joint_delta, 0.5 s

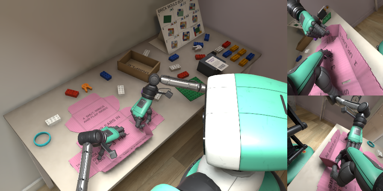R joints 56 43 -55 91 98 -81 -50, 441 -117 47, -23 0 -97, 0 100 0, 0, tips 20 39 106, 19 56 107, 7 45 64, -10 42 57, -23 41 52. L joints 45 33 -49 96 70 -67 -43, 479 45 3, 8 0 -100, -13 99 -1, 96, tips 15 29 113, 20 -122 114, 4 -124 113, -13 -122 111, -28 -117 92. Torso joints 243. Base. Camera 8 378 945, 46 -51 -73, -70 -71 5

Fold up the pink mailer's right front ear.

R503496500492501497497506t498493500i499506500m500499509r500498505l501498505 L500492489481490499496500t501492504i500505503m500503503r500500500l500499499 B500500500
